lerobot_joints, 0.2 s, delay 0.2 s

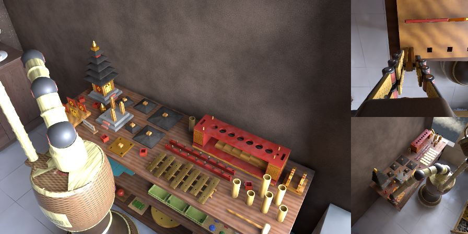R joints -51 46 24 65 0 45 61, 478 560 103, 0 0 -100, -17 -98 0, 21. Torso joints 244. Base. Camera -657 -854 1422, 68 29 -67, 37 -93 -2
{"j1.pos": -51.2, "j2.pos": 46.3, "j3.pos": 23.7, "j4.pos": 64.5, "j5.pos": 0.5, "j6.pos": 45.1, "j7.pos": 61.0, "grip.pos": 16, "t1.pos": 243.6, "forward.pos": 0.0, "left.pos": 0.0, "turn_left.pos": 0.0}

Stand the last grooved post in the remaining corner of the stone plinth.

{"j1.pos": -50.7, "j2.pos": 41.6, "j3.pos": 23.1, "j4.pos": 67.0, "j5.pos": 0.4, "j6.pos": 47.9, "j7.pos": 60.4, "grip.pos": 9, "t1.pos": 243.7, "forward.pos": 0.0, "left.pos": 0.0, "turn_left.pos": 0.0}
